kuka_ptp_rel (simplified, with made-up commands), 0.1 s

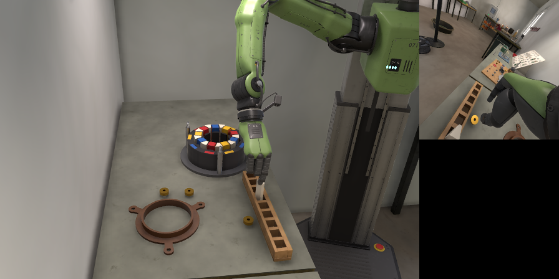R joints -43 129 97 9 115, 542 -374 148, 1 1 -100, 94 34 2, 17, tips 15 24 124, 15 69 125, 7 43 74, -10 40 66. Torso joints 712. Base. Camera 1366 -338 725, -85 -17 -50, -21 98 2

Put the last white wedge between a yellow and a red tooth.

PTP_REL {A1 -0.46, A2 0.49, A3 -0.42, A4 0.15, A5 0.40}
GRIP(17.0)
SET_base({forward -0.9, left 0.0, turn_left -0.08})
